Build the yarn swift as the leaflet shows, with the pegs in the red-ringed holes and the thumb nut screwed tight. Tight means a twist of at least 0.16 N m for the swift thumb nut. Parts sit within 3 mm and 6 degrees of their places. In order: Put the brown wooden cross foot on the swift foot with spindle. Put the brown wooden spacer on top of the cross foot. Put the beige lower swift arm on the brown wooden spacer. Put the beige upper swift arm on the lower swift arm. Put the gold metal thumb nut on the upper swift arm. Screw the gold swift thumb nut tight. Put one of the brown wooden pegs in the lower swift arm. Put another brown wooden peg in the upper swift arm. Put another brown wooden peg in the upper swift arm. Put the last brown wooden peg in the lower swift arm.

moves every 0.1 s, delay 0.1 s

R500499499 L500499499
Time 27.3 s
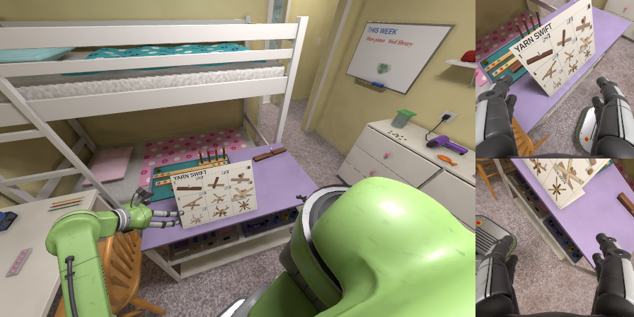C542 R565661335461583540535473590126t518426647i518574647m482574647r482426647e532636266 L432636328530571564587507452126t518574647i518426647m482426647r482574647e445623226 E466542

B500497504
R500500499 B501489513
B503478527
B505468540
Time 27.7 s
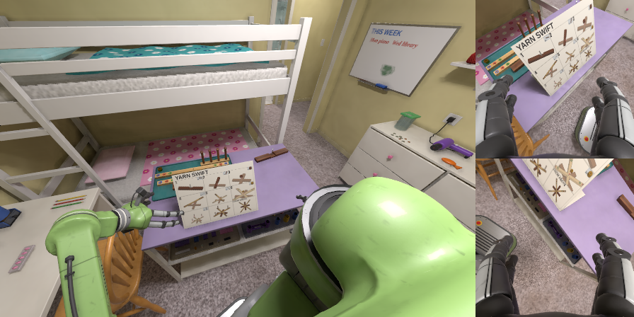C542 R566660335461583540535473590126t518426647i518574647m482574647r482426647e534636268 L432636329530570564587507452126t518574647i518426647m482426647r482574647e447623227 E466542

B507459552
B508451561
B509445569
B510442573
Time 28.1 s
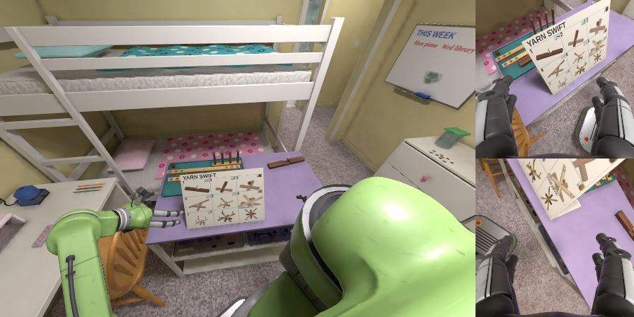C542 R565661335461583540535473590126t518426647i518574647m482574647r482426647e531636264 L432636329530571564587507451126t518574647i518426647m482426647r482574647e443623226 E466542

B511441576
B511442574
B510444571
B509448565
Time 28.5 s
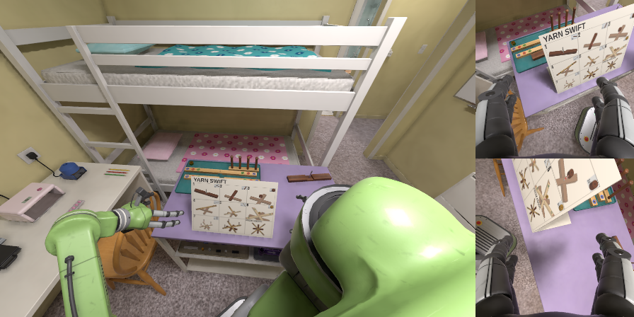C542 R565661335461583540535473590126t518426647i518574647m482574647r482426647e531636266 L432636328530571564587507452126t518574647i518426647m482426647r482574647e445623226 E466542

B508455557
L498500498 B506463546
B504473534
B502484520
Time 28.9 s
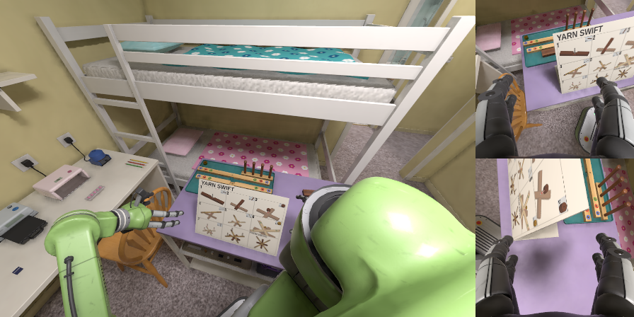C542 R564661334461583540535474590126t518426647i518574647m482574647r482426647e530636265 L431636328530571564587507451126t518574647i518426647m482426647r482574647e444623224 E466542

hold
hold
hold
hold
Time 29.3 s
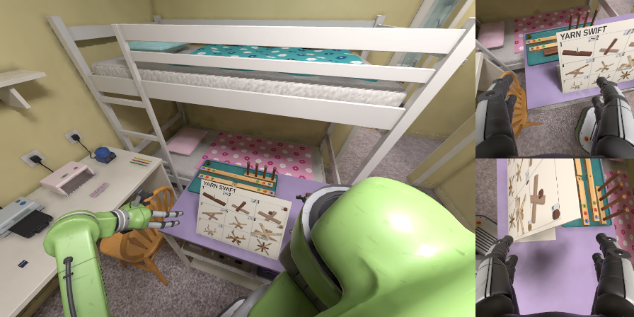C542 R565661335461583540535473590126t518426647i518574647m482574647r482426647e532636266 L432636328530571564587507452126t518574647i518426647m482426647r482574647e446623226 E466542

hold
hold
E488507
E465521
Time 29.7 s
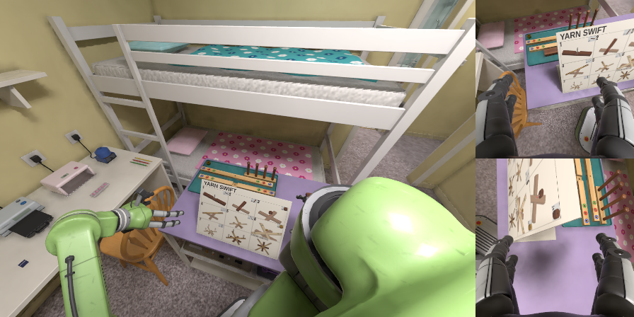C542 R565661335461583540535473590126t518426647i518574647m482574647r482426647e532636266 L432636328530571564587507452126t518574647i518426647m482426647r482574647e445623225 E466542

E442534
E434539
E449530
hold
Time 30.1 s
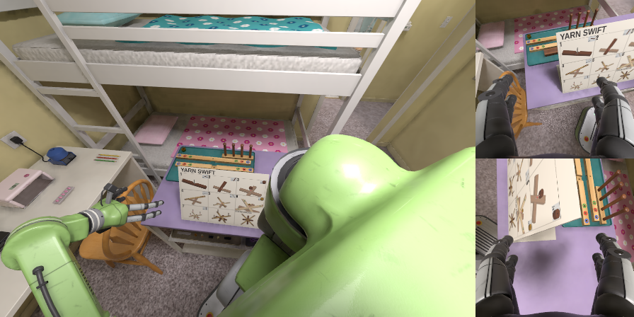C551 R537658349452583529512473596126t518426647i518574647m482574647r482426647e522633274 L410633310513571569596507474126t518574647i518426647m482426647r482574647e448620214 E452551

hold
hold
hold
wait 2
R503498504501500498500t500502500i500499500m500499500r500501500 L496497497499498501500t500498500i500502500m500502500r500498500
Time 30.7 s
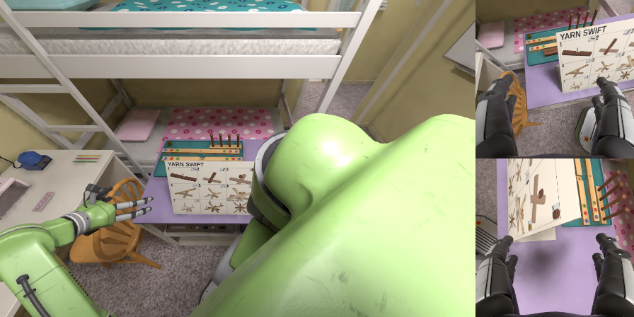C552 R532658350451583527508473596126t518426647i518574647m482574647r482426647e520633275 L407633306510571570597507478126t518574647i518426647m482426647r482574647e449619212 E450552

R507497511503499495500t500507500i500493500m500493500r500507500e504499506 L491494495497496503500t500493500i500507500m500507500r500493500e496500504
R511494521505498490500t500512500i500488500m500488500r500512500e508498511 L484489492494493506500t500488500i500512500m500512500r500488500e492500508
R514493531507498486500t500511500i500489500m500489500r500511500e505498507 L477486489491491508500t500489500i500511500m500511500r500489500e489501513
R511491542509498484500t500508499i500490499m500490499r500510499e504496506 L469481486490488509500t500492500i500511500m500511500r500489500e485500517
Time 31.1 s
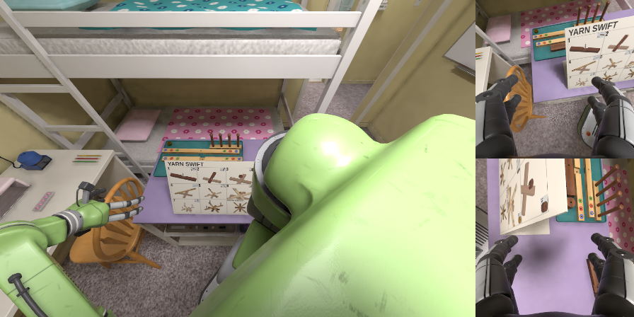C552 R537655359462587532502467594108t518438647i518562647m482562647r482438647e523631279 L399628303499577564598513487108t518562647i518438647m482438647r482562647e446619215 E450552

R503491550509498482500t500505500i500489500m500489500r500511500e503494507 L463479484490486510500t500494500i500511500m500511500r500489500e482498519
R490492555509498483500t500505500i500489500m500489500r500511500e502495509 L459477482490485510500t500495500i500511500m500511500r500489500e483493517
R476496554507499486500t500506500i500488500m500488500r500512500 L457477481491485509500t500495500i500511500m500511500r500489500e484488515
R462502549505500489500t500507500i500489500m500489500r500511500 L455476480493485509500t500493500i500511500m500511500r500489500
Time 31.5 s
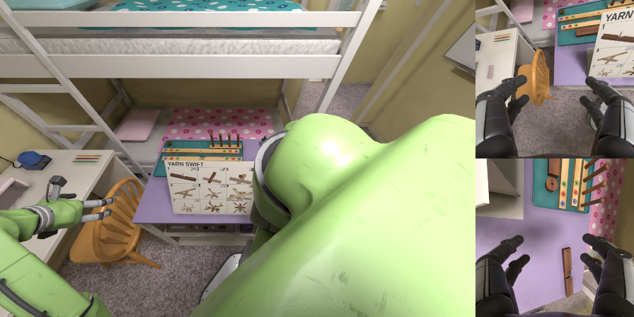C552 R535654379479589540491458590090t518444647i518551647m482551647r482449647e525628285 L384621297478582553597524502090t518555647i518449647m482449647r482551647e441618220 E450552

R452507543503501492500t500508500i500489500m500489500r500512500 L455477479495486508500t500492500i500511500m500511500r500489500
R445513535501501495500t500509500i500488500m500488500r500512500 L459479480496487507500t500491500i500505500m500505500r500495500
R442517526498502496500t500509500i500495500m500495500r500505500 L465482482497489505500t500491500i500505500m500505500r500495500
R440522518496503497500t500509500i500495500m500495500r500505500 L475487487498492504500t500491500i500504500m500504500r500496500
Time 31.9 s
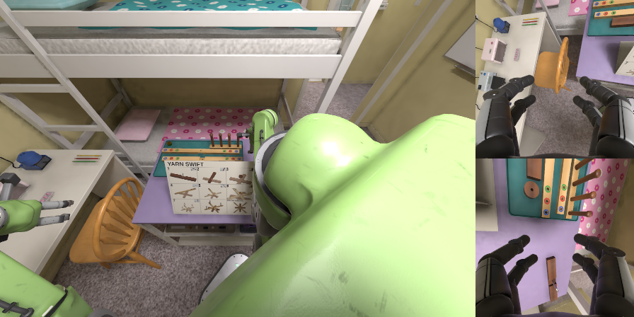C552 R512659397490591540488459590064t518456647i518536647m482536647r482464647e521628300 L364611287460583540592535520068t518544647i518460647m482460647r482540647e432610225 E450552

R440525513494503499500t500509500i500496500m500496500 L484491491499495503500t500496500i500502500m500502500r500498500
R442529507492503500500t500503500i500493499m500493499r500507499 L492496495t500493499i500515498m500515498r500485498
R443531502491504499500t500514497i500477494m500477494r500523494 Lt500498500i500502500m500502500r500498500
R444533497489504499500t500504500i500501500m500501500r500499500 Lt500491498i500510498m500510498r500490498
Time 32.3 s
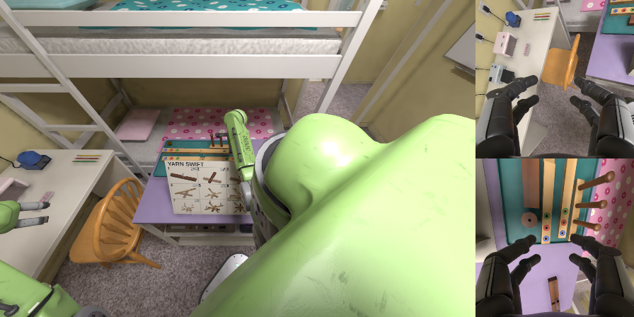C552 R491669401494595531491468594050t518464647i518530646m482530646r482470646e515627307 L360608285456582537590537523052t518537647i518469646m482469646r482531646e430609226 E450552

R446534495488504499500i500507501m500507501r500493501 Lt500500501i500494500m500494500r500506500
R448535492488504499500 Lt500501500
R449535490488504499500m500504501
R455532489488504500500 L501499498
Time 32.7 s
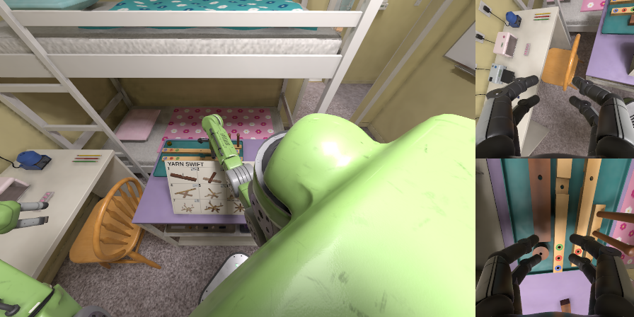C552 R468685399498599514496486599048t518468647i518532646m482532646r482468646e504623318 L360608285456582537590537523054t518535647i518466646m482466646r482534646e430609225 E450552

R463527490490504500500
R474520492493503500500
R484512494496502500500
R493505496498501500500
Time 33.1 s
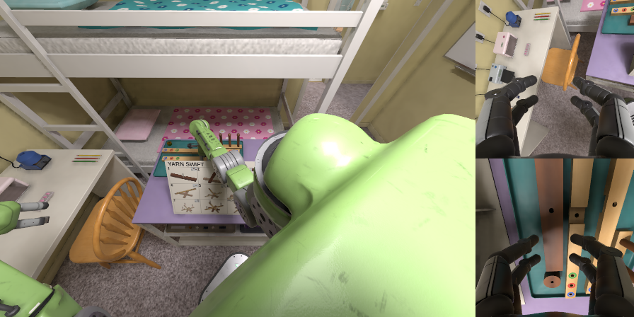C552 R454696395500600501501499600049t518468647i518533646m482532647r482467646e492616329 L360608285456582537590537523056t518536646i518464646m482464646r482536646e431609225 E450552

R498501497
hold
hold
hold
hold
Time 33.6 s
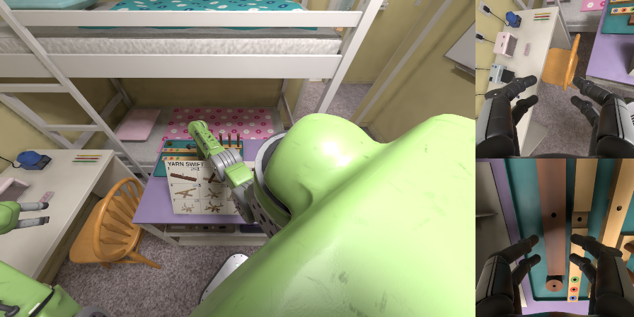C552 R453696395500600500501500600049t518468647i518533646m482532647r482467646e491616330 L360608285456582537590537523056t518536646i518464646m482464646r482536646e431609225 E450552

hold
R500498498 L501499498
hold
R501499498
R501499498 L500499498
hold
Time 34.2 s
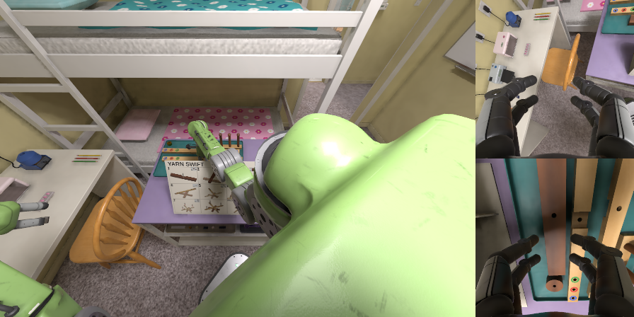C552 R453696395500600500501500600049t518468647i518533646m482532647r482467646e491616330 L360608285456582537590537523056t518536646i518464646m482464646r482536646e431609225 E450552

hold
Re498494503
hold
hold
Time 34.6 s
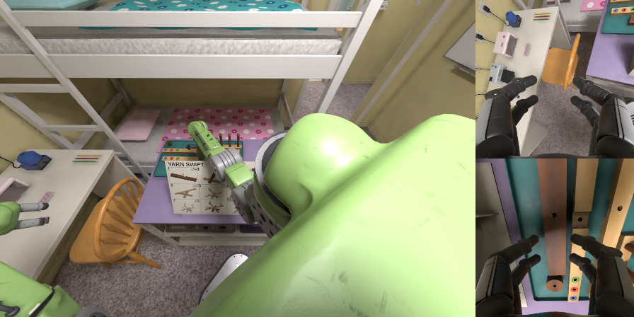C552 R453697395500600500501500600049t518468647i518533646m482532647r482467646e491616330 L360609285456582537590537523056t518536646i518464646m482464646r482536646e431610225 E450552

hold
hold
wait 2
R501494499e499494502 L501494499e499495501
R501486499e499486502 L501487499e499488501
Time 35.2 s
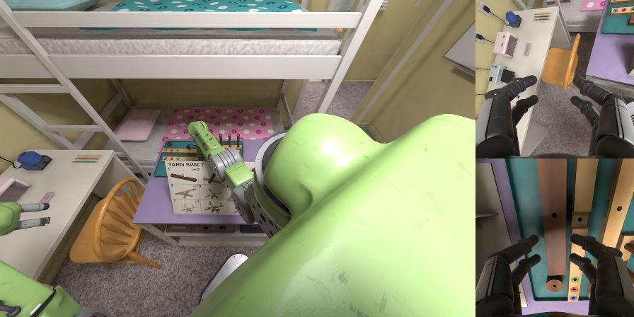C552 R453697395500600500501500600049t518468647i518533646m482532647r482467646e491616330 L360609285456582537590537523056t518536646i518464646m482464646r482536646e431610225 E450552

R501481499e499481502 L501482498e500482501
R501483498e499483502 L501484498e500484501
R500490498e499489502 L500490498e499490501
hold
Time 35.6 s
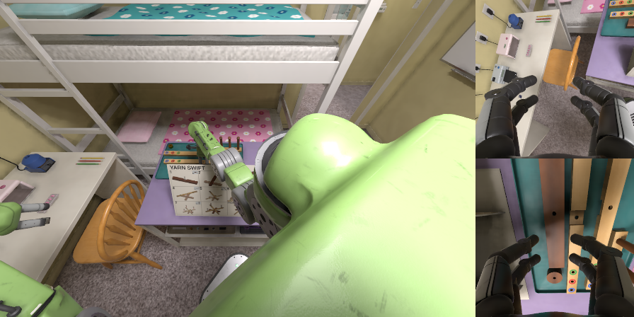C552 R453697395500600500501500600049t518468647i518533646m482532647r482467646e491616330 L360609285456582537590537523056t518536646i518464646m482464646r482536646e431610225 E450552

R500499499
hold
hold
R502504496t500499500m500501500
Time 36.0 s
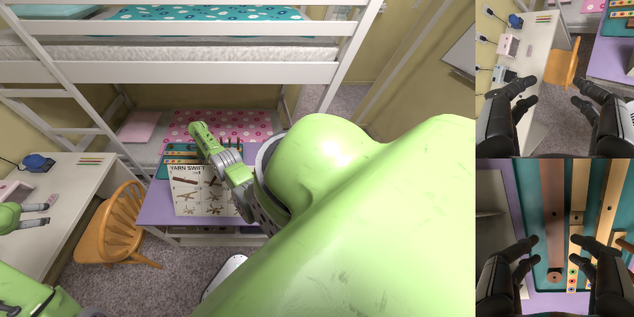C552 R453697395500600500501500600049t518468647i518533646m482532647r482467646e491616330 L360609285456582537590537523056t518536646i518464646m482464646r482536646e431610225 E450552

R502510493t500497500i500502501m500503500r500498501
R502517490500499500500
R502520490i500502500m500502500r500498500
R502522489500499500500
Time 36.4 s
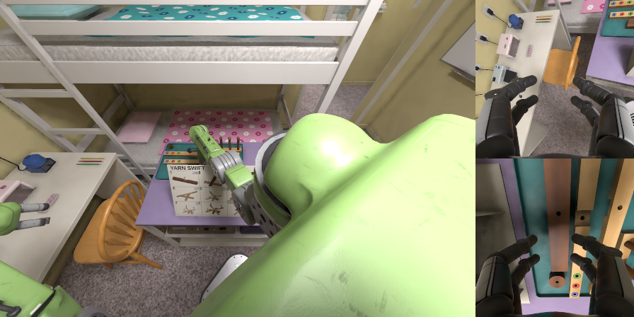C552 R453704392500600500500500600053t518465647i518535647m482535647r482465647e492619328 L360609285456582537590537523056t518536646i518464646m482464646r482536646e431610225 E450552

R502520490
R502516493
R501510496
R501505496
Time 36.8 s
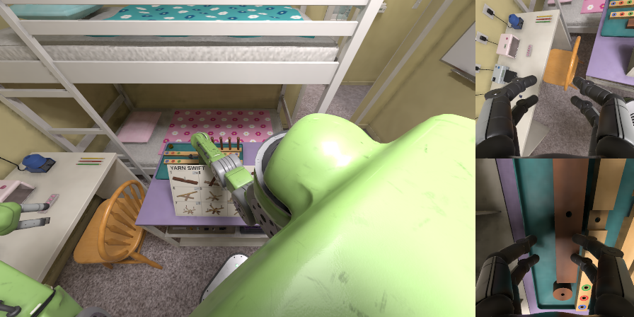C552 R454711389500600500499500600054t518465647i518535646m482535647r482465647e492621327 L360609285456582537590537523056t518536646i518464646m482464646r482536646e431610225 E450552

R501503492
R501502490
R501502490m500498500
R501498493i500499500
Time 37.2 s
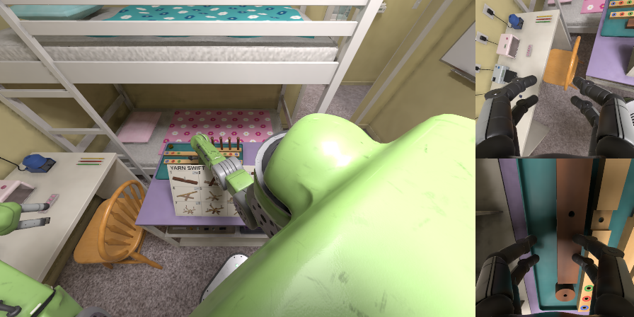C552 R454711387500600501499499600055t518465647i518536646m482537647r482465647e493623325 L360609285456582537590537523056t518536646i518464646m482464646r482536646e431610225 E450552

R501494497m500497500 L501499499
R500492505m500497500
R500492511m500499500
R500493513
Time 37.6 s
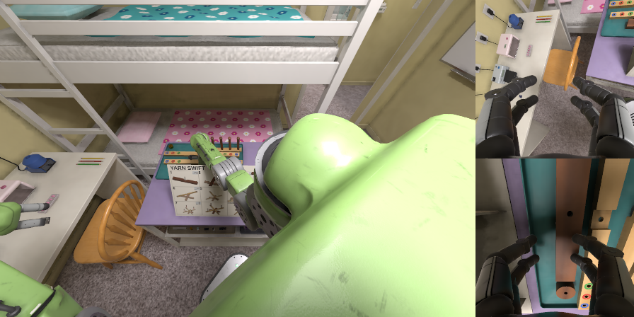C552 R454709388500600500499500600054t518465647i518535646m482535647r482465647e493622325 L360609285456582537590537523056t518536646i518464646m482464646r482536646e431610225 E450552

R501495510
R501496505
R501498501
hold
